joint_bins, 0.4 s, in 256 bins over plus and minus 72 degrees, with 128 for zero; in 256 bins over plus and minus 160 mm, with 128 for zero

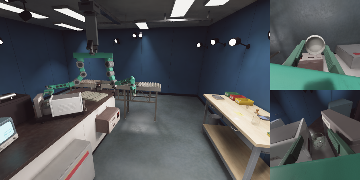R joints 72 -11 40 57 111 -101 119, 371 -622 255, 96 20 -18, 21 -98 0, 79. L joints 50 3 11 96 136 125 136, 317 615 184, 11 13 -98, 77 -64 0, 59. Torso joints 554. Base. Camera 2167 334 836, -94 15 -29, 16 99 0

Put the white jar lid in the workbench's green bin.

130 122 139 138 130 122 145 195 128 128 128 128 128 128 128 122 128 128 128 128
